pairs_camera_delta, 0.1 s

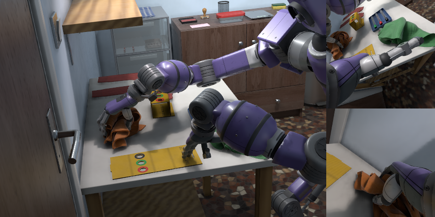R -160 78 1320, -11 91 40, -98 -3 -20, 54, tips 15 13 124, 21 82 125, 4 82 125, -12 80 122. L 124 170 1099, 16 98 15, 27 10 -96, 64, tips 123 -19 41, 21 -42 64, 0 -156 99, -18 -145 97. Base. Camera 1432, -8 -90 -43

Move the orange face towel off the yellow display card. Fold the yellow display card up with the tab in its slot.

R: position x=+0 y=+0 z=+0 grip=+1 thumb thumb_x=+0 thumb_y=+0 thumb_z=+0 index index_x=+0 index_y=+0 index_z=+1 middle middle_x=+0 middle_y=+0 middle_z=+0 ring ring_x=+0 ring_y=+1 ring_z=+0 | L: position x=+3 y=+7 z=+0 rotation rx=-2.5 ry=+0.8 rz=-1.4 grip=-15 index index_x=+0 index_y=+0 index_z=+0 middle middle_x=+13 middle_y=+13 middle_z=+13 ring ring_x=+0 ring_y=+0 ring_z=+0 | base forward=+0 left=+0 turn_left=+0.0
